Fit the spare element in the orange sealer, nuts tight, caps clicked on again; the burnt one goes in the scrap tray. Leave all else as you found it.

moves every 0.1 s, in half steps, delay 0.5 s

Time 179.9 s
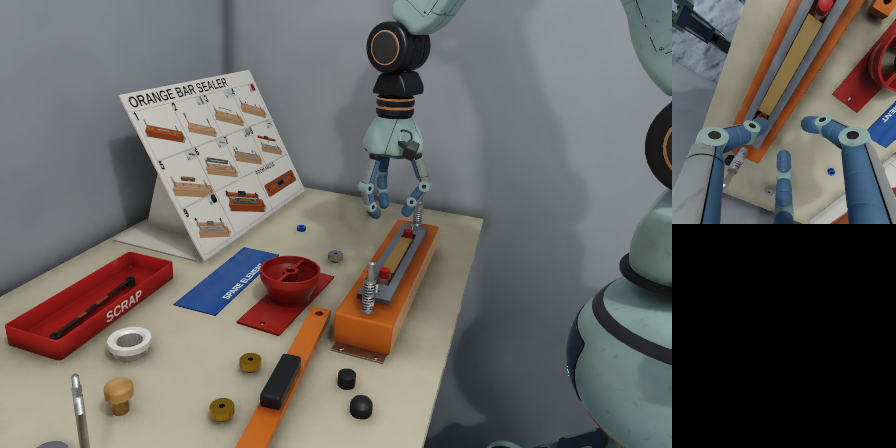C523 R530578465504600497406505533041t500473647i525514647m475514647e572450430

R501518599t500499500
R500526597
R498536592503500501500
R499550583503500503500
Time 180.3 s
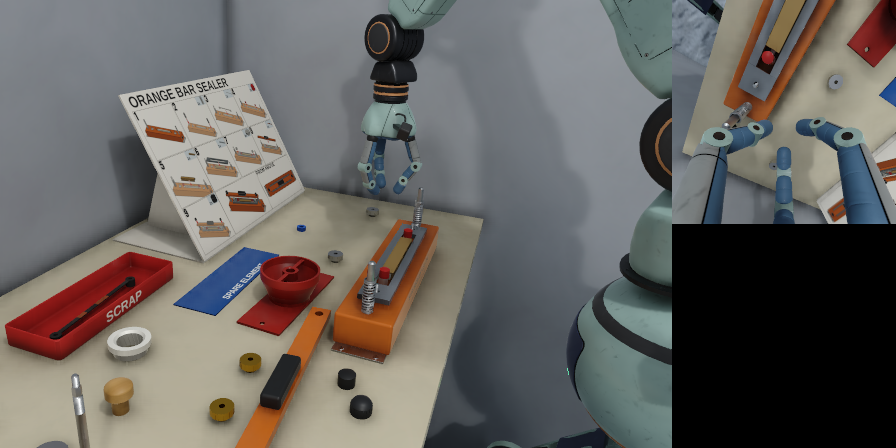C523 R530577488503600498406504533031t500477646i521512646m479512646e570456441

R502564571
R501562544
R498552520
R500530506
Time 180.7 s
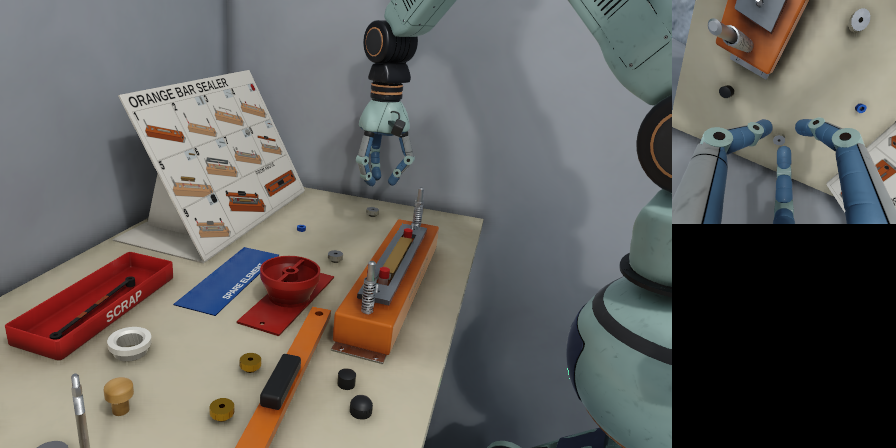C523 R530581510502600498406502533032t500476646i521512647m479512647e567466454

hold
hold
R499500498
hold
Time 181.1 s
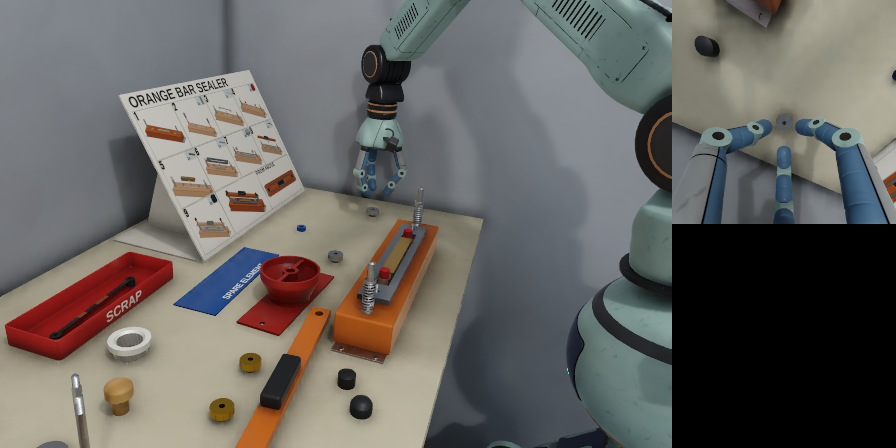C523 R530593525501600499406501533032t500476646i521512647m479512647e565479465

hold
hold
R498514501501502502500
R496528499
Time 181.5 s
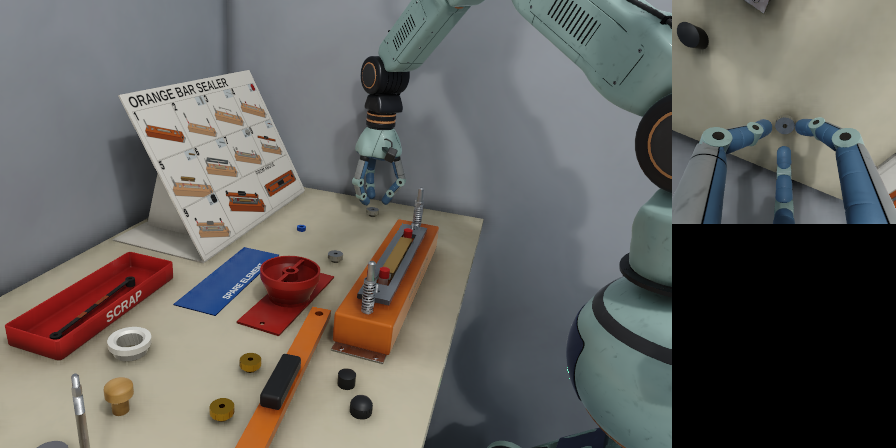C523 R530597526501600500406501533032t500476646i521512647m479512647e564482466

R497534499
R500528500
R500516500
hold
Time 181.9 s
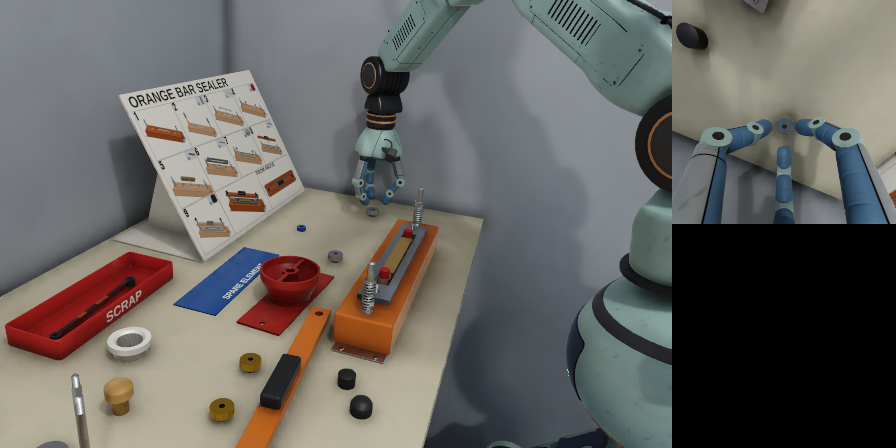C523 R530598526500600500406500533032t500476646i521512647m479512647e564481466

R500500500
hold
Rt500504501i495497500m505497500
hold
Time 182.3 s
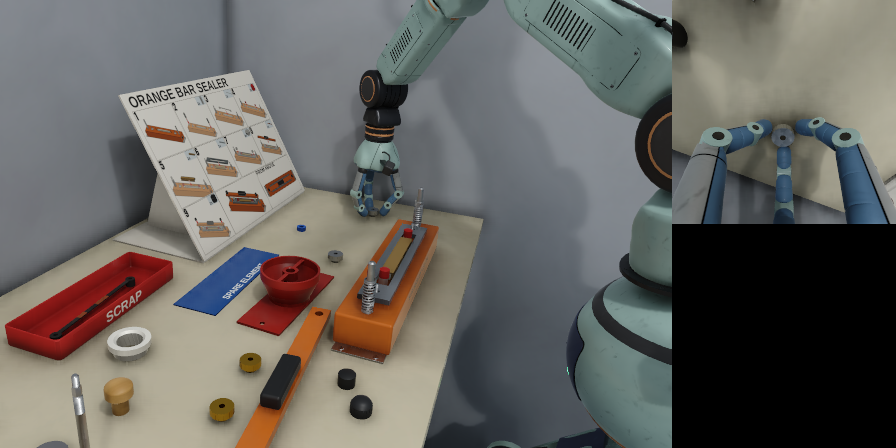C523 R530604526500600500406500534032t500476646i521512647m479512647e563485468

Rt500505500i495497500m505497500
Rt500506500i495497500m505497500
Rt500502499i498499499m502499499
Rt500506497i493496496m507496496
Rt500509495i489494493m511493493
Rt500511495i487492493m513492493
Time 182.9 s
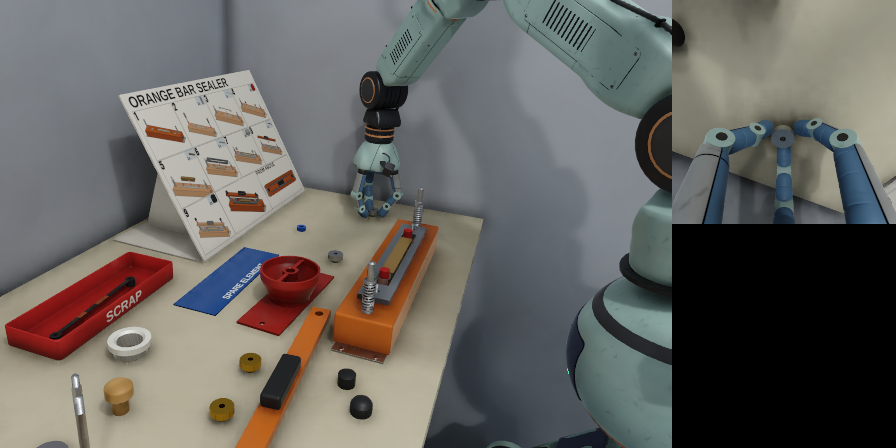C523 R530604526500600500406500534025t500479647i518510647m482510647e563485468

R500496500
R500480500i488493494
R501462496500498500500
R505440479500488500500
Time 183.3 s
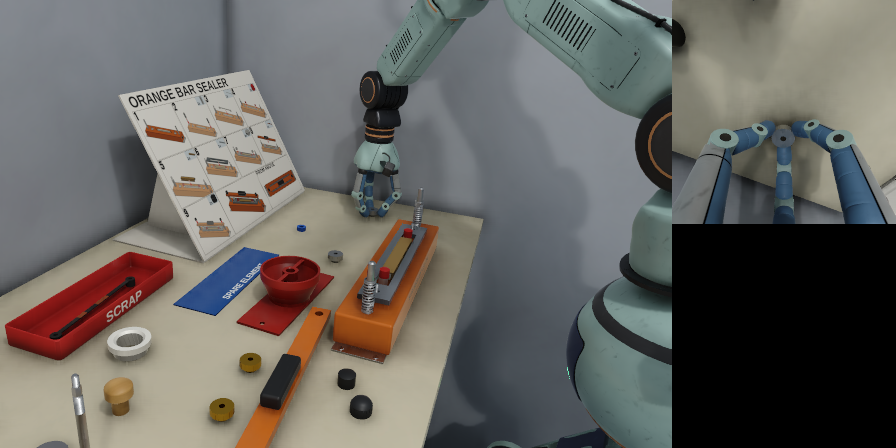C523 R530604526500600500406500534022t500480647i516509647m484510647e563485468

R511424458500476500500
R514424444500466500500
R516434437499462498500
R516444437497462499500
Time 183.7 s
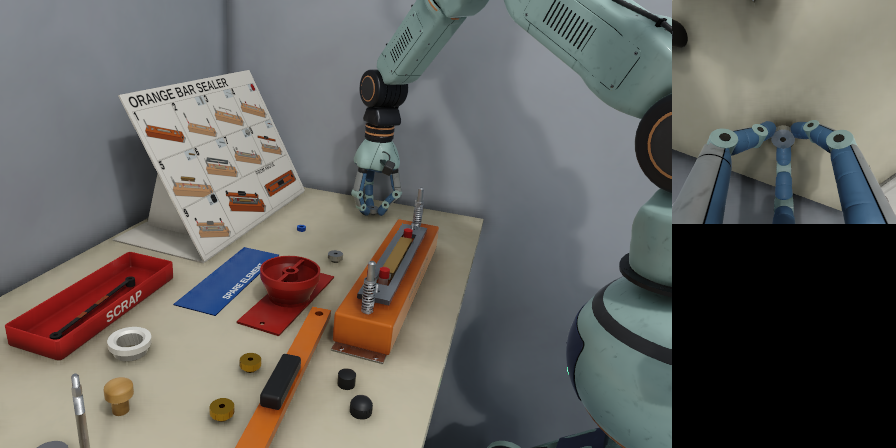C523 R530602526500600500406500534020t500481647i515509646m484509646e563484468

R516450437497462499500
R516454435500462500500
R516460435500462500500
R516466437497462499500
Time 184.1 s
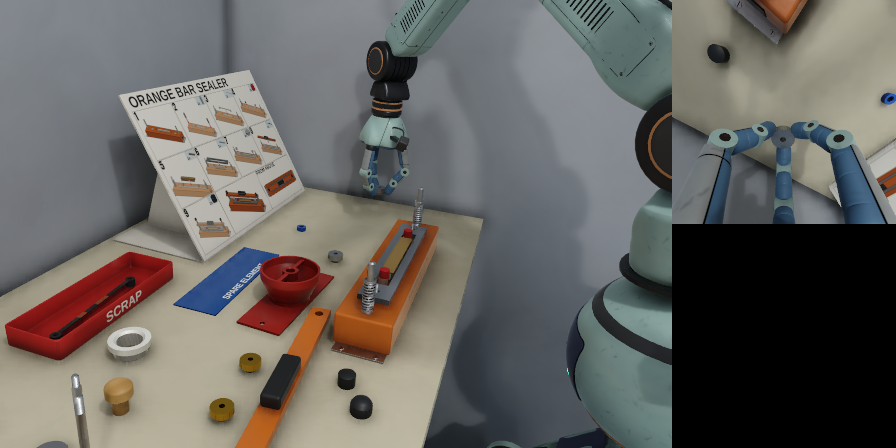C523 R532588518499600501402499518020t500481646i515509646m484509646e567471459

R517470439497464499500i489492494m514494493
R516474437497462499500
R516482435499462498500
R516494435500462500500
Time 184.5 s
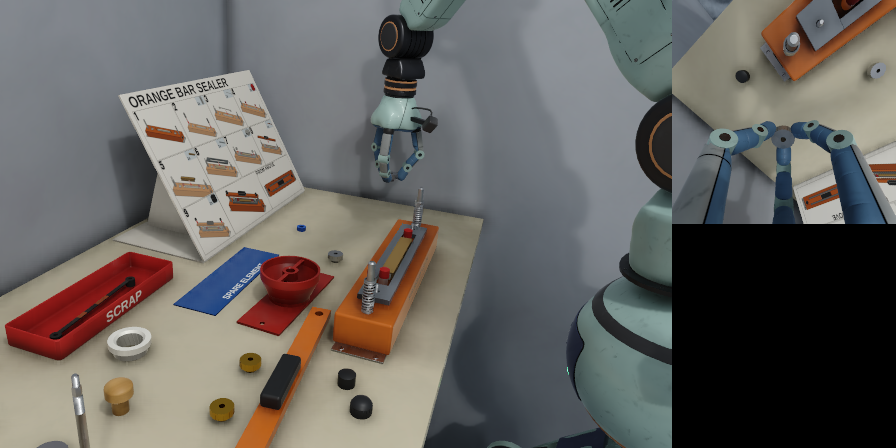C523 R536576504499600501401499489020t500481646i515509646m484509646e572458447

R515510440498464501500t500507497i492495496m509495496
R513542451497470499500
R511572464499478498500
R504574482500490500500i491495496m509494495
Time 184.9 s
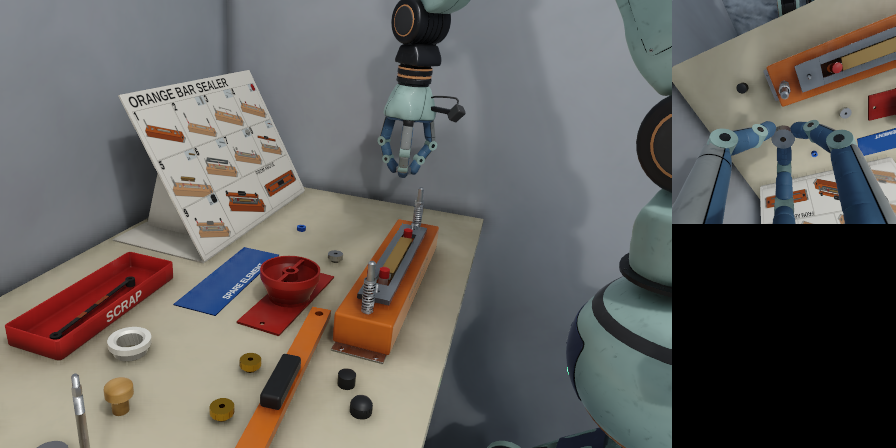C523 R539570490500600500408500461020t500481646i515508646m485509646e577450436

R502560493t500508497i489494495m511493495
R502532499t500509496i488493494m512493494
R500510500t500510496
hold
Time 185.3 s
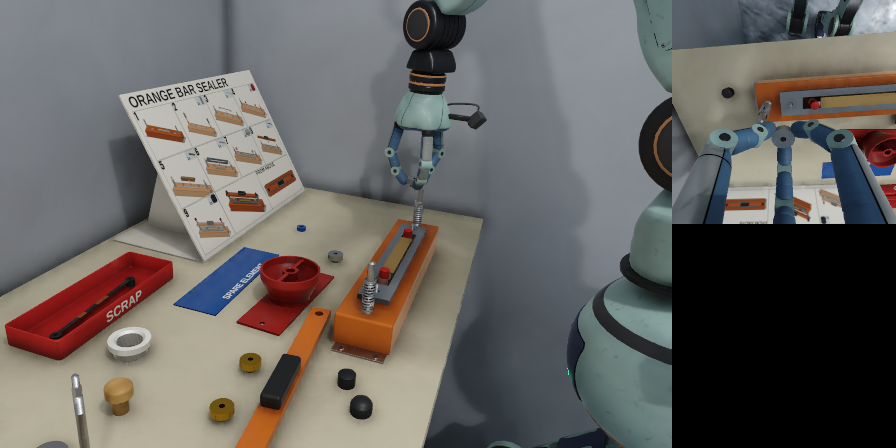C523 R543573477500600500421500438021t500481647i516509646m485510646e579447431

hold
Rm513493493
hold
hold
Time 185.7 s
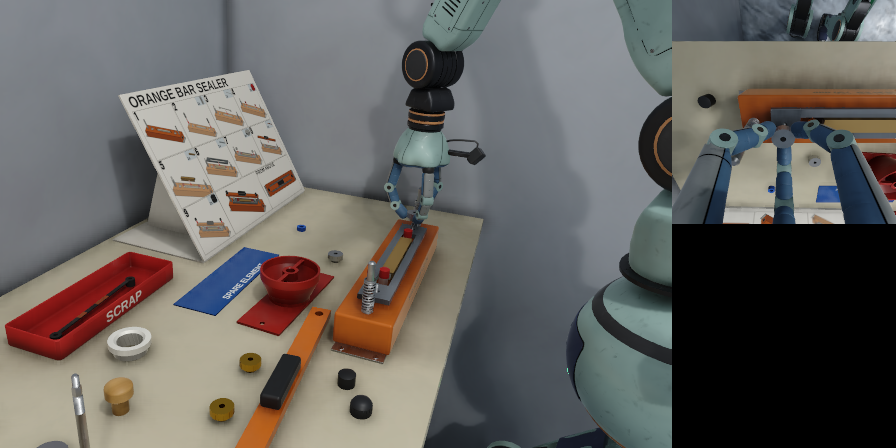C523 R543586475500600500424500435021t500481647i515509646m484509646e574451436

R500502500
R500506500
R500508500
R500508500
R500510500
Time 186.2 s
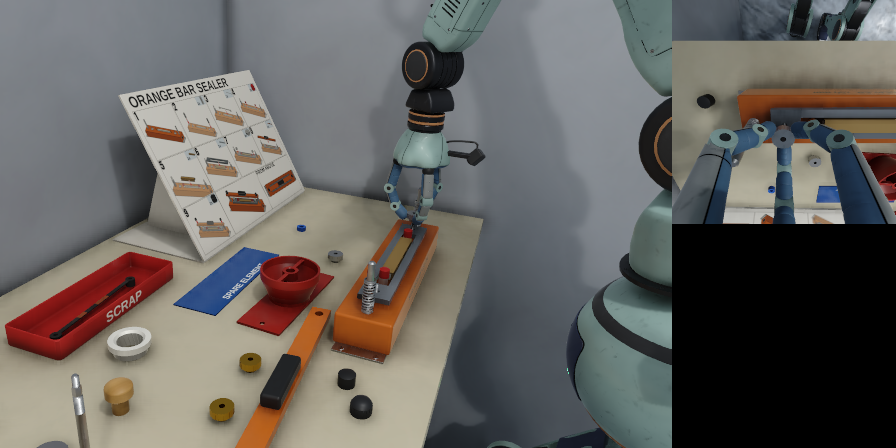C523 R543586475500600500424500435020t500481647i515509646m485509646e574451436

R500510500
R500506500
R500502500
R500500500
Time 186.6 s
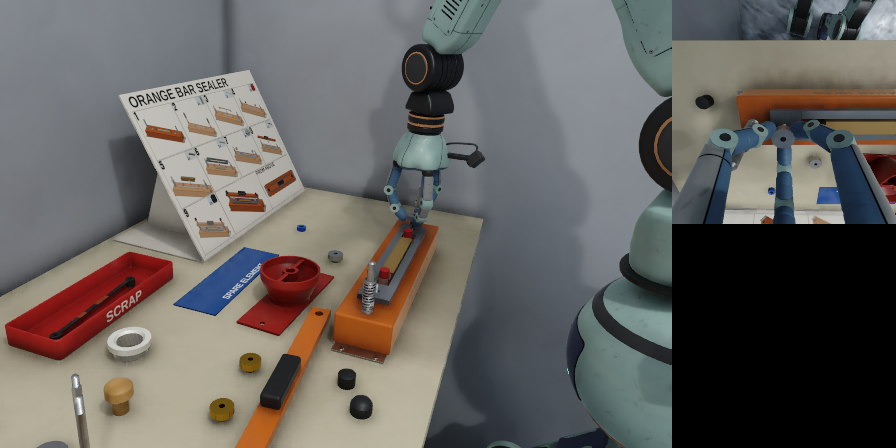C523 R543587475500600500424500435020t500481647i515509646m485509646e573452437

hold
hold
R500500500500538500500
R500500500500576500500
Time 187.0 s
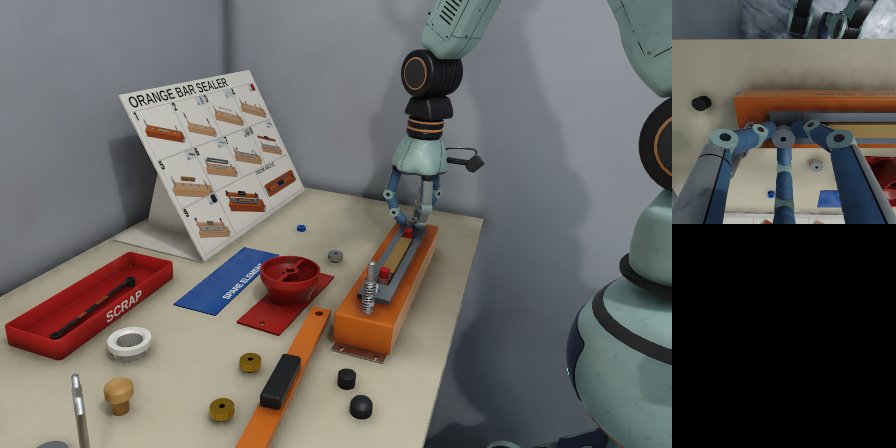C523 R543589475500600500424500435020t500481647i515509646m485509646e572453438

R500500500500590500500
R500500500500592500500i487494494m512491494
R500500500500594500500
R500500500500584500500
R500500500500550500500
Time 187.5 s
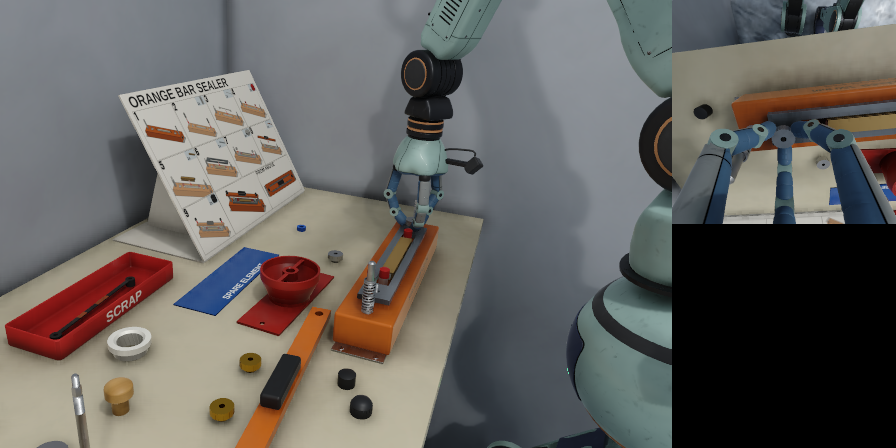C523 R543589475500600500413500451020t500481647i516508646m485510646e572453438

R500500500500518500500
hold
hold
Rt500507497i491495495m510494495
